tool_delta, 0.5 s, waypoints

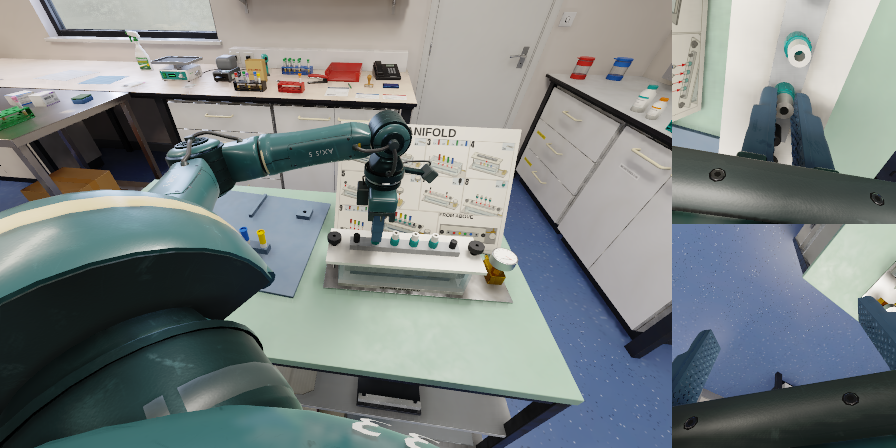R 356 69 71, 0 100 0, -68 0 74, 110. L 84 384 429, 0 100 0, -9 0 -100, 13. Base. Head 47 40. Camera 511, 0 64 76, 100 0 0

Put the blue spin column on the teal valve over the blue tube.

R501499500 L500500495500500500521 B500500500 E499500
